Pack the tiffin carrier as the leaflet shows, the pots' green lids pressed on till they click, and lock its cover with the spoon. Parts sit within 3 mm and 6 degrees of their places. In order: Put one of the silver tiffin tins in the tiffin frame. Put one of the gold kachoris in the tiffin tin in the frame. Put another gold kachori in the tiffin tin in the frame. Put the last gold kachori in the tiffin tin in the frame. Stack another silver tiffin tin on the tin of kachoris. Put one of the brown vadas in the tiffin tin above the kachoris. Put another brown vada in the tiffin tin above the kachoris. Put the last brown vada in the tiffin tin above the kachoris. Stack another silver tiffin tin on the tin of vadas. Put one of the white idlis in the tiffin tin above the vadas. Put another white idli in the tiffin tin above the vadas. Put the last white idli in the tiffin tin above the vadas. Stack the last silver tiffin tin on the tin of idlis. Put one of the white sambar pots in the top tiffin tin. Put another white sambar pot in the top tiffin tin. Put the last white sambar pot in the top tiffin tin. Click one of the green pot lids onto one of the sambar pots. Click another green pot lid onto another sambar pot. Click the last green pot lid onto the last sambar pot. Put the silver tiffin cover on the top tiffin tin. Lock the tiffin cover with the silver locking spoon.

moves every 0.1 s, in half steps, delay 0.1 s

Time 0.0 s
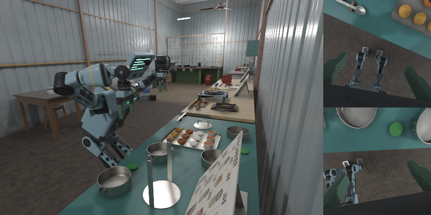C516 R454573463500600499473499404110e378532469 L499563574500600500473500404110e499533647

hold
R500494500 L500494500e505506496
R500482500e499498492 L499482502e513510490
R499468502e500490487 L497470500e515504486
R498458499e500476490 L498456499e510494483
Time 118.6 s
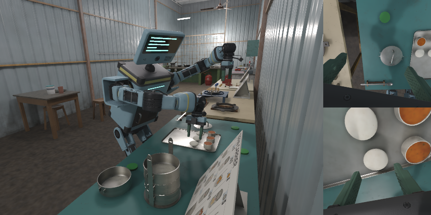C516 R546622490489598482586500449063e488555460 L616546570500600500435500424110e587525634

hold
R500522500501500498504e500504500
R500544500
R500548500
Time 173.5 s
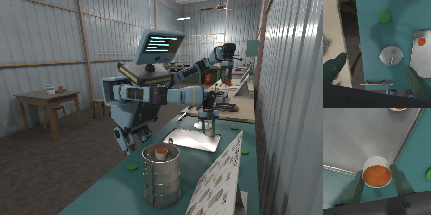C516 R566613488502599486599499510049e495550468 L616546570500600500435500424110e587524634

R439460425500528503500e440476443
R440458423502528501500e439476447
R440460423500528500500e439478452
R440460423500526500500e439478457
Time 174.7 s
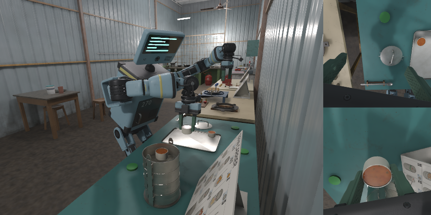C516 R526586437493599488587500450049e454536441 L616546570500600500435500424110e587524634

R442460424500526500500e450480493
R442460424500526500500
R440460423500528500500
R440460423500528500500
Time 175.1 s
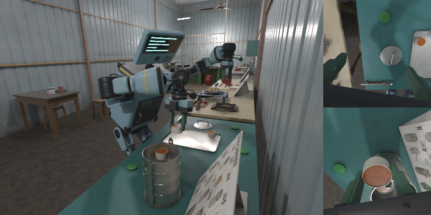C516 R513577421491599490574500433049e444533440 L616546570500600500435500424110e587524634

R442460424499526502500
R442460424499526502500
R443468425498526499500e484486501
R447482428498526499500e486490502
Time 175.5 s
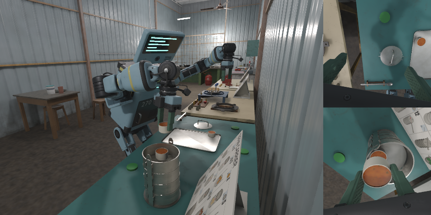C516 R500569404489599492559500419049e438532439 L616546570500600500435500424110e587524634

R452500437500522500500
R464520451499516502500
R477540468499512502500
R486558479
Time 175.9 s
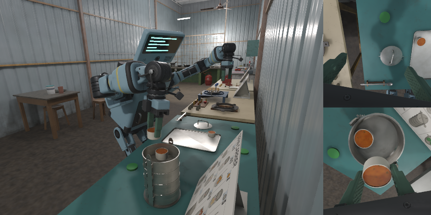C516 R490571391488599494546500411049e436532439 L616546570500600500435500424110e587524634

R493560490500502500500
R498548496
R500528500
hold
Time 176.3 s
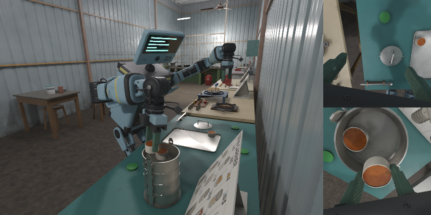C516 R488582389487599494544500410049e434537437 L616546570500600500435500424110e587524634

hold
R500500500
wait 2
R502520501500502500500
R502540501e494510498
